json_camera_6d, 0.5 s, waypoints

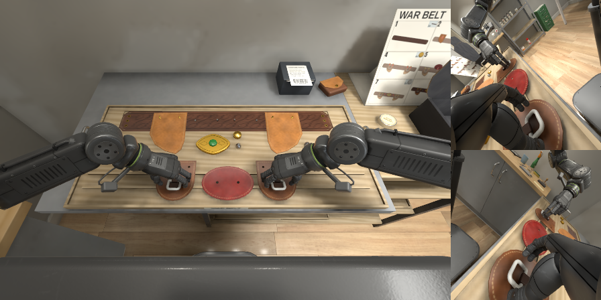R 148 90 541, 0 53 85, -100 0 0, 54, tips 12 6 105, 20 73 105, 5 73 105, -8 34 55, -17 32 50. L -144 90 541, 0 53 85, -100 0 0, 55, tips 12 -6 105, 20 -73 105, 5 -73 106, -8 -34 55, -18 -33 50. Base. Head 0 58. Camera 552, 0 -53 -85
{"right": {"position": [0.148, 0.090, 0.541], "rotation": [0.001, 0.848, -0.530, -1.000, 0.001, 0.000], "gripper": 0.054, "thumb": [0.012, 0.006, 0.105], "index": [0.020, 0.073, 0.105], "middle": [0.005, 0.073, 0.105], "ring": [-0.008, 0.034, 0.055], "little": [-0.017, 0.032, 0.050]}, "left": {"position": [-0.144, 0.090, 0.541], "rotation": [-0.001, 0.848, -0.530, -1.000, -0.001, 0.001], "gripper": 0.055, "thumb": [0.012, -0.006, 0.105], "index": [0.020, -0.073, 0.105], "middle": [0.005, -0.073, 0.106], "ring": [-0.008, -0.034, 0.055], "little": [-0.018, -0.033, 0.050]}, "base": [0.000, 0.000, 0.000], "head": [-0.002, 1.011]}

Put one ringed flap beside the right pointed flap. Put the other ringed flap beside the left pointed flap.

{"right": {"position": [0.148, 0.095, 0.550], "rotation": [0.001, 0.848, -0.529, -1.000, 0.001, 0.000], "gripper": 0.052, "thumb": [0.012, 0.008, 0.105], "index": [0.020, 0.070, 0.105], "middle": [0.005, 0.070, 0.105], "ring": [-0.009, 0.034, 0.055], "little": [-0.017, 0.032, 0.050]}, "left": {"position": [-0.144, 0.095, 0.550], "rotation": [-0.001, 0.849, -0.529, -1.000, -0.001, 0.001], "gripper": 0.051, "thumb": [0.012, -0.009, 0.105], "index": [0.020, -0.070, 0.105], "middle": [0.005, -0.070, 0.105], "ring": [-0.008, -0.034, 0.056], "little": [-0.018, -0.033, 0.050]}, "base": [0.000, 0.000, 0.000], "head": [-0.002, 1.011]}
